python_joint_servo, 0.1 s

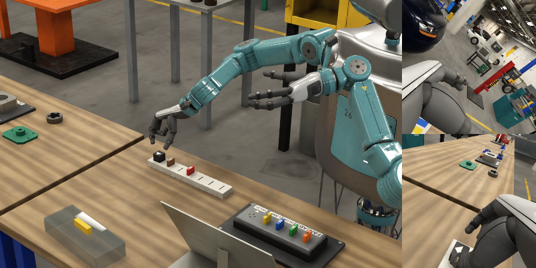R joints 2 70 -8 114 24 -76 117, 458 -503 82, 41 11 -91, 24 -97 -1, 24, tips 15 20 124, 15 73 125, 6 43 74. L joints 74 12 -53 131 11 -96 146, 476 -43 442, 51 -85 -10, -84 -52 15, 96, tips 15 12 123, 21 -106 124, 4 -106 125. Torso joints 339. Base. Camera 1403 937 1035, -54 -70 -47, -79 61 0
right.servo_j([0.034, 1.216, -0.147, 1.991, 0.422, -1.323, 2.034])
right.gripper.move(0.024)
right.move_thumb(0.015, 0.020, 0.124)
right.move_index(0.015, 0.073, 0.125)
right.move_middle(0.006, 0.043, 0.074)
left.servo_j([1.284, 0.216, -0.925, 2.278, 0.184, -1.674, 2.544])
left.gripper.move(0.096)
left.move_thumb(0.015, 0.012, 0.123)
left.move_index(0.021, -0.106, 0.124)
left.move_middle(0.004, -0.106, 0.125)
torso.move(0.339)
base.move(0.000, 0.000, 0.000)

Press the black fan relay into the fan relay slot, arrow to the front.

right.servo_j([0.041, 1.157, -0.192, 1.940, 0.341, -1.291, 2.037])
right.gripper.move(0.023)
right.move_thumb(0.016, 0.019, 0.124)
right.move_middle(0.007, 0.044, 0.074)
